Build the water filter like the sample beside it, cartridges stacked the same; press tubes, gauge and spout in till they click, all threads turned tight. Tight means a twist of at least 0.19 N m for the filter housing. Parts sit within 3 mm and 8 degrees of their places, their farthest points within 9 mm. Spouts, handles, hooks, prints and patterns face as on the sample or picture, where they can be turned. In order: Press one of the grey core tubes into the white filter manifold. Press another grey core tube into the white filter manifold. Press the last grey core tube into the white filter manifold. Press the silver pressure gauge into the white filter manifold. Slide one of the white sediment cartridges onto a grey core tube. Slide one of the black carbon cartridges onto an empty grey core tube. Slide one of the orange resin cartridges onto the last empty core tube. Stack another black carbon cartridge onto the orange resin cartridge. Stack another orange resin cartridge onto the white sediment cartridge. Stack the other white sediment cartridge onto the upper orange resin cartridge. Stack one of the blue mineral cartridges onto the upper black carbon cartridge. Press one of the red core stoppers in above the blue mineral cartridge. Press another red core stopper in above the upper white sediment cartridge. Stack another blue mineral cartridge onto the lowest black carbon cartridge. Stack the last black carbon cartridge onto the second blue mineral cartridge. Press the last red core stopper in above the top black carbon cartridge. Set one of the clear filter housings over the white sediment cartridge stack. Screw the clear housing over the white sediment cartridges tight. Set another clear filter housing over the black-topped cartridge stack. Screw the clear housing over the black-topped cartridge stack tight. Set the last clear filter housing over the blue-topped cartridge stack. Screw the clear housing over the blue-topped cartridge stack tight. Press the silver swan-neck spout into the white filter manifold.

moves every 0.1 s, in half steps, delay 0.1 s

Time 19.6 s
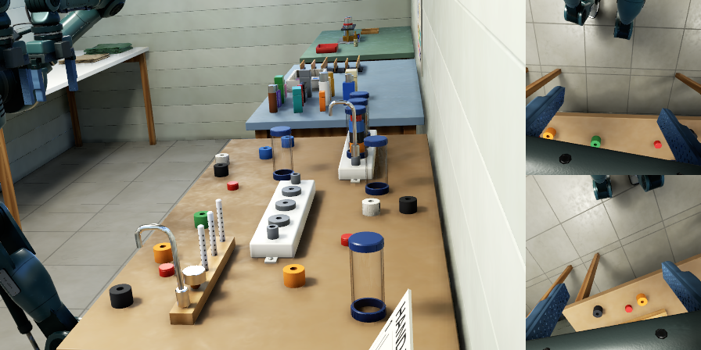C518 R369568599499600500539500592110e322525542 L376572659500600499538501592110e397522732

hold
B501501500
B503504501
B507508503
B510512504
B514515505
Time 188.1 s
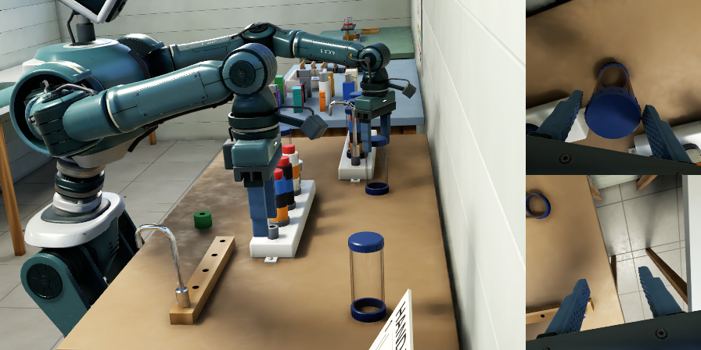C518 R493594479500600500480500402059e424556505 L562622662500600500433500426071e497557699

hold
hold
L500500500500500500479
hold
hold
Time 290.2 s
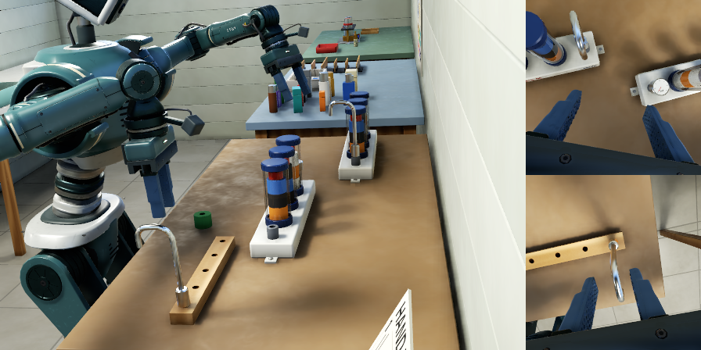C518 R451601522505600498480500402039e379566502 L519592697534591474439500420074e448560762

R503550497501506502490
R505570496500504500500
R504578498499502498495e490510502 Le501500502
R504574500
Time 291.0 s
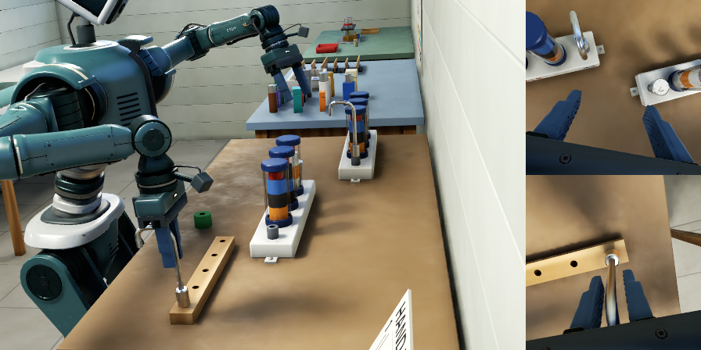C518 R453625521505600498477499403024e378568502 L519592697534591474439500420074e448560762

hold
R500500500
R500500500500500500476
hold
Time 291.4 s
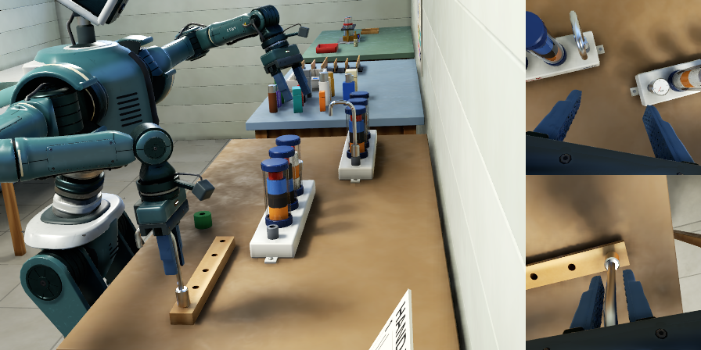C518 R453627521505600498477499403021e378568502 L519592697534591474439500420074e448560762

hold
hold
hold
hold
hold
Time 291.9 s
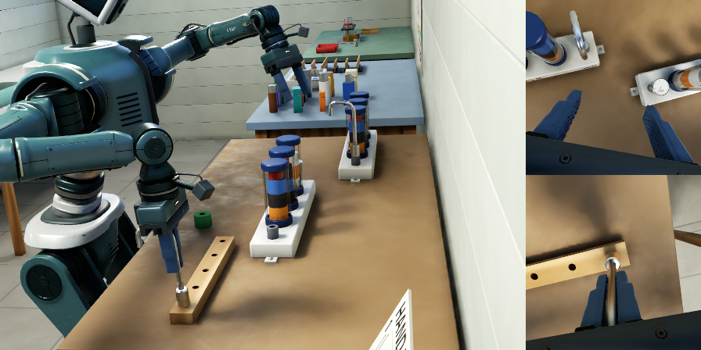C518 R453627522505600498477500403009e378568502 L519592697534591474439500420074e448560762

hold
R497472499
R500448504
R515444528
R535454555501498502500
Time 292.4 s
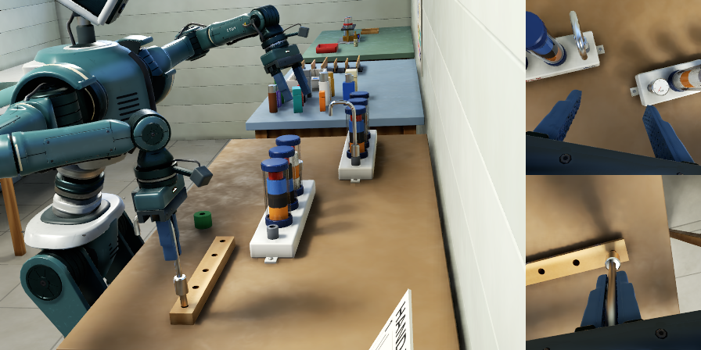C518 R454618524505600498477499403009e380567502 L519592697534591474439500420074e448560762

R548470570502498504500
R554484579
R555488581501500502500
R556488582501500502500e611482508
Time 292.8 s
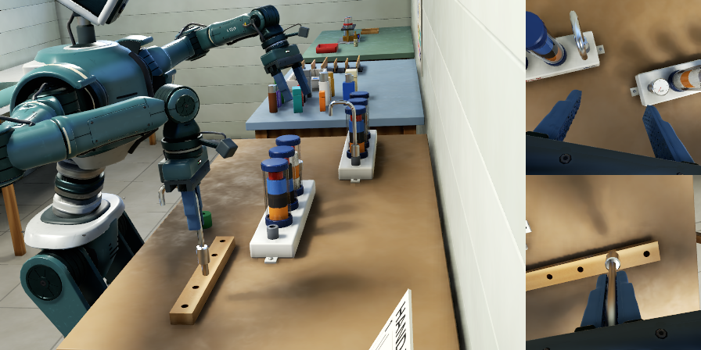C518 R467613542503600499478499403009e401565500 L519592697534591474439500420074e448560762

R555488581501500502500e608478516
R558486582501498502500
R558488582
R557488580501500502500
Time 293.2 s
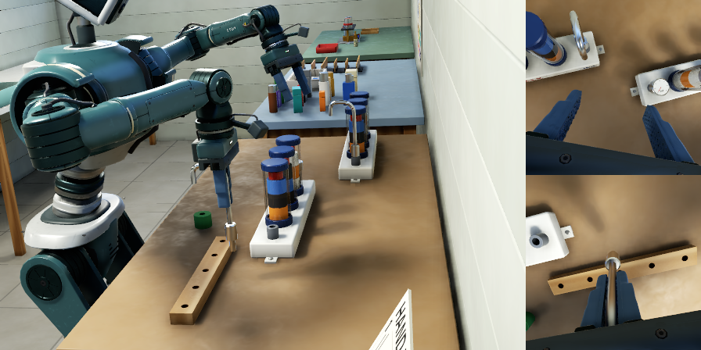C518 R478611558502600499479499402009e425561505 L519592697534591474439500420074e448560762

R554488579501500502500
R553488577
R543490562
R530494544
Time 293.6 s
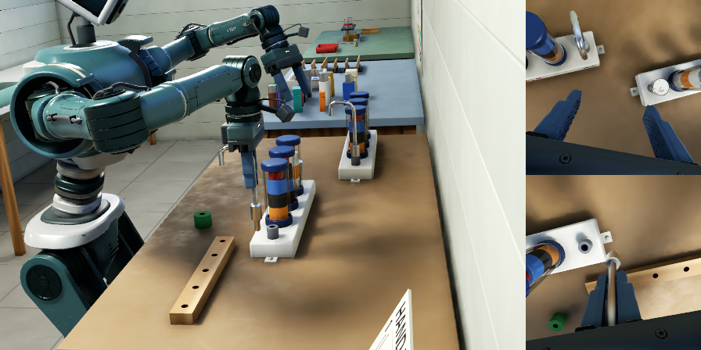C518 R490608575501600499478499402009e443558515 L519592697534591474439500420074e448560762

R516496521
hold
R499500498501498502500
hold
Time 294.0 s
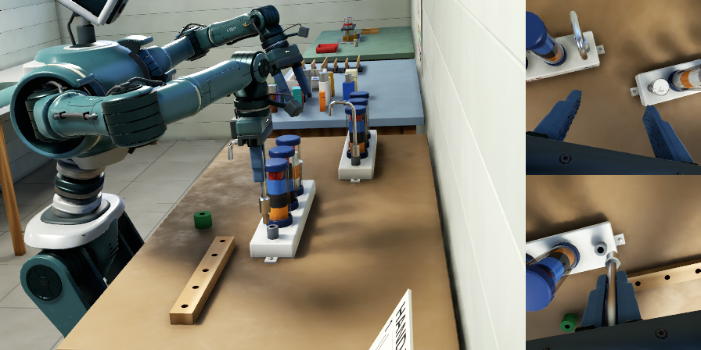C518 R491608577500600500479500402009e446558517 L519592697534591474439500420074e448560762

R500500500500500500500
hold
hold
R510500518e515492513
R518504531e525492522
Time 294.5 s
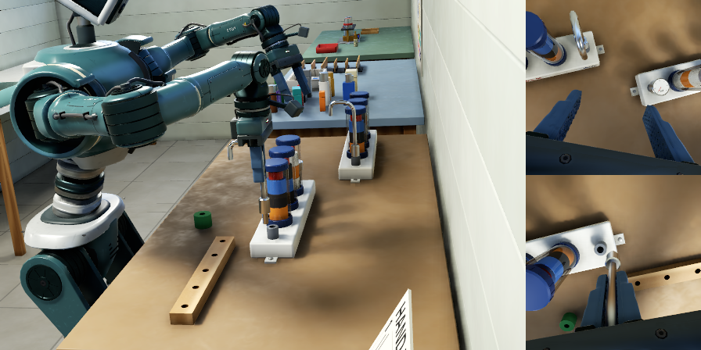C518 R492608577500600500479500402009e447558518 L519592697534591474439500420074e448560762

R516512526
R508522514
R504524505
R500520500
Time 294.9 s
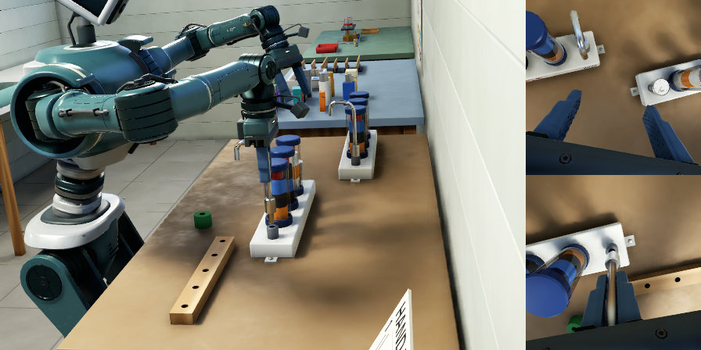C518 R494612582500600500479500402009e451559521 L519592697534591474439500420074e448560762

R500510500
hold
R500500500
hold
R500502500
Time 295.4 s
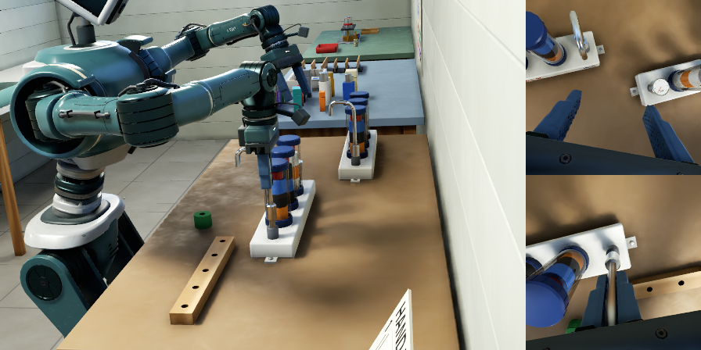C518 R494614582500600500479500402009e451560521 L519592697534591474439500420074e448560762

R500508500
R500516500
R500522500
R500526500
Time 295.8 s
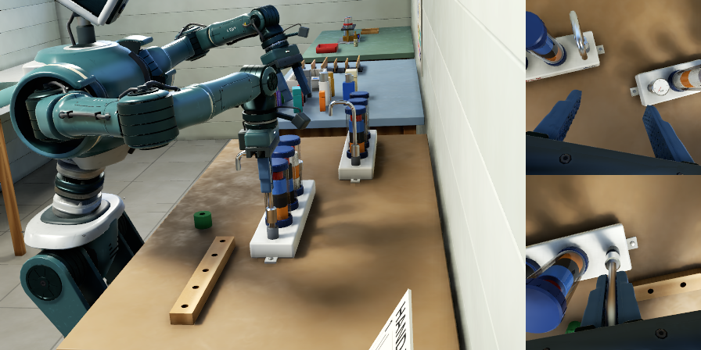C518 R494618582500600500479500402009e451561521 L519592697534591474439500420074e448560762

R500526500
R501526497
R501526497
R501528497
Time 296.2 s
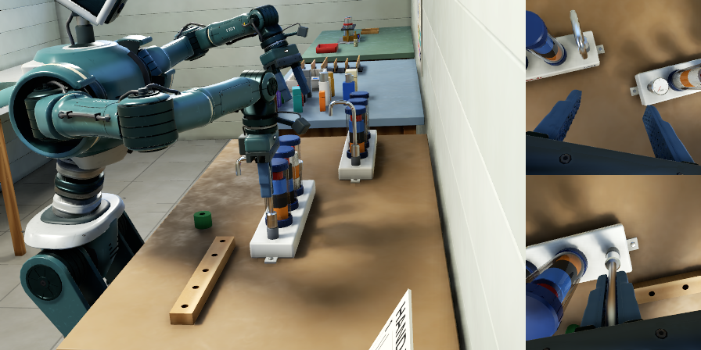C518 R494618582501600499479500402009e451562521 L519592697534591474439500420074e448560762

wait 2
R501514497
R501502497
R501498497
hold
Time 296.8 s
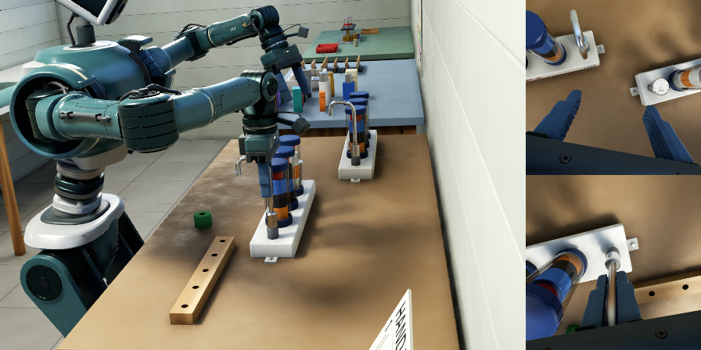C518 R494618582500600499479500402009e451562521 L519592697534591474439500420074e448561762

hold
hold
R502498499500500500518
hold
R500500500
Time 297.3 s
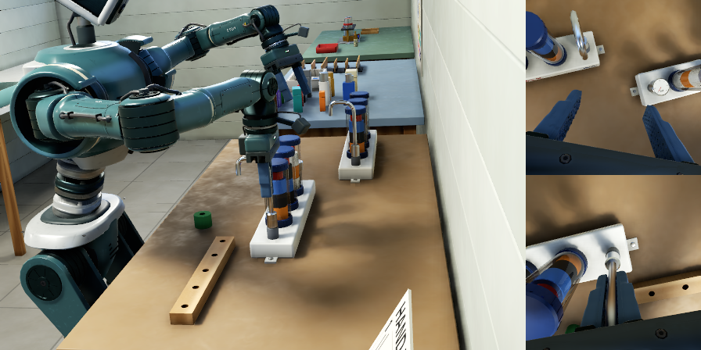C518 R494618582501600499479499402017e451562521 L519592697534591474439500420074e448560762

hold
hold
hold
R500474500
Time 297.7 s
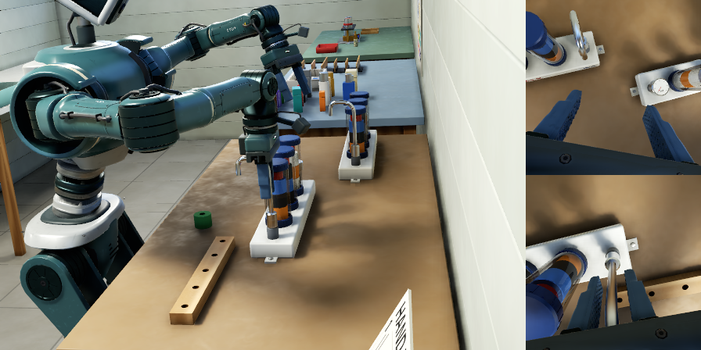C518 R494618582501600499479500402027e451562521 L519592697534591474439500420074e448560762

R500444500
R500416500
R495404502500500500511
R473414514e493452503
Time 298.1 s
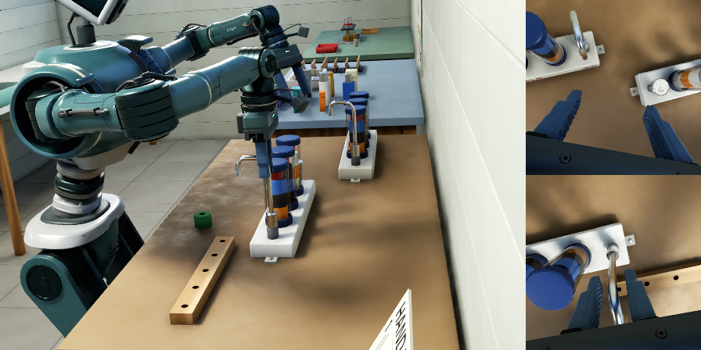C518 R493599583501600500479500402037e450555522 L519592697534591474439500420074e448560762

R450428526501500502520
R431446537
R426458539500500500513
R436468534
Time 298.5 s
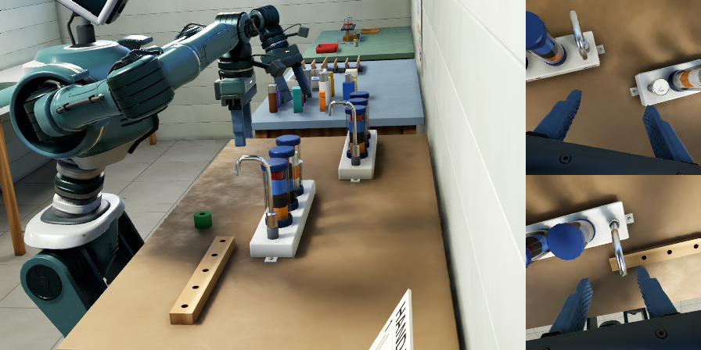C518 R479588590501600500479500402060e449547523 L519592697534591474439500420074e448560762

R454480525
R477492512499500503500
hold
R500500500
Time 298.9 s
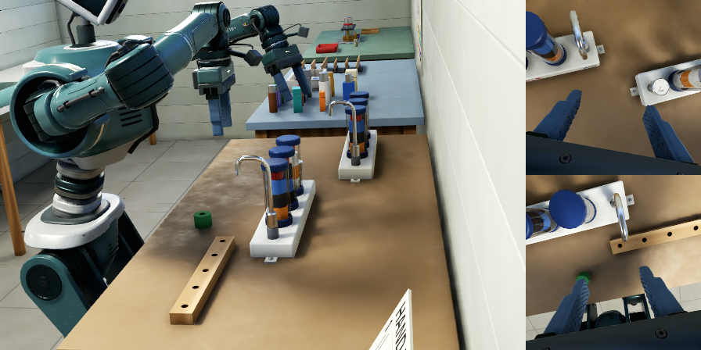C518 R475586593501600499479499402060e449544524 L519592697534591474439500420074e448560762

hold
hold
hold
hold
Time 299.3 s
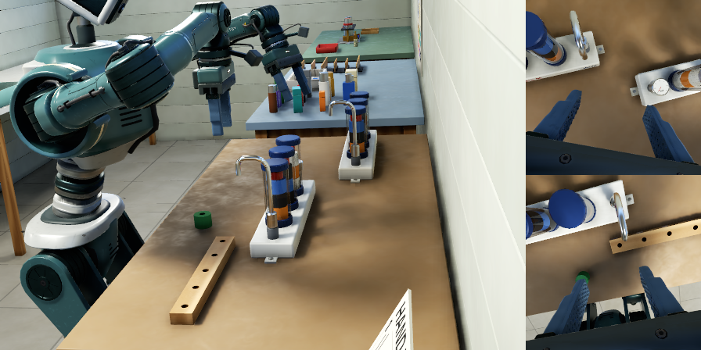C518 R475586593500600499479500402060e449544524 L519592697534591474439500420074e448560762

hold
hold
hold
hold
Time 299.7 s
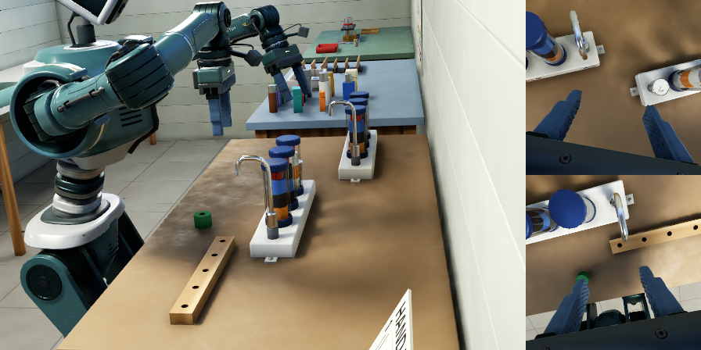C518 R475586593500600500479500402060e449544524 L519592697534591474439500420074e448560762

done
